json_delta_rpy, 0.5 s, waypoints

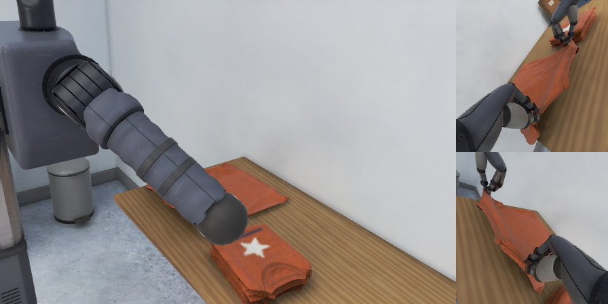R 391 -95 89, 15 10 -98, 81 55 18, 0, tips 14 40 125, 22 52 126, 4 51 126, -13 47 121, -28 49 109. L 393 188 89, 14 -11 -98, -75 64 -18, 0, tips 15 -38 126, 21 -51 126, 4 -47 125, -13 -47 121, -28 -49 109. Base. Camera -174 -947 769, 57 70 -43, 80 -60 6

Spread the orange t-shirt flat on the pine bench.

{"right": {"position": {"x": -34.1, "y": -11.8, "z": -30.0}, "rotation": {"roll": -0.1, "pitch": 0.1, "yaw": 0.0}, "thumb": {"thumb_x": 5.7, "thumb_y": 33.5, "thumb_z": -17.4}, "index": {"index_x": -3.0, "index_y": -21.6, "index_z": -10.4}, "middle": {"middle_x": 0.6, "middle_y": -9.4, "middle_z": -5.0}, "ring": {"ring_x": 0.0, "ring_y": 0.4, "ring_z": 0.0}, "little": {"little_x": 0.1, "little_y": 0.8, "little_z": -0.1}}, "left": {"position": {"x": -34.1, "y": -11.8, "z": -30.0}, "rotation": {"roll": 0.1, "pitch": 0.1, "yaw": 0.0}, "thumb": {"thumb_x": 3.8, "thumb_y": -37.3, "thumb_z": -18.8}, "index": {"index_x": -2.5, "index_y": 21.5, "index_z": -9.9}, "middle": {"middle_x": 0.8, "middle_y": 7.7, "middle_z": -5.1}, "ring": {"ring_x": 0.0, "ring_y": 0.1, "ring_z": 0.0}, "little": {"little_x": 0.1, "little_y": -0.6, "little_z": 0.0}}, "base": {"forward": -0.2, "left": 0.0, "turn_left": 0.0}}
